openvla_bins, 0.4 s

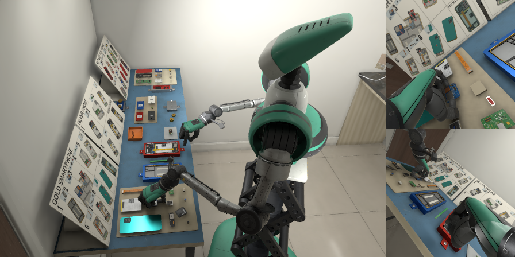R -41 74 1557, -40 84 38, -78 -9 -62, 0, tips 21 44 80, 18 48 125, 6 44 74, -10 40 66, -22 39 59. L -171 321 1348, -2 79 61, 99 -6 11, 20, tips 16 -22 106, 17 -71 107, 6 -44 69, -10 -40 61, -21 -39 55. Base. Camera 1941, 2 -79 -62

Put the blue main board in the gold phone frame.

128 128 128 128 128 128 0 128 128 128 128 128 128 128 128 128 128 128 128 128 128 128 128 121 123 128 129 129 42 128 128 128 128 128 128 128 128 126 128 127 126 128 127 127 128 128 128
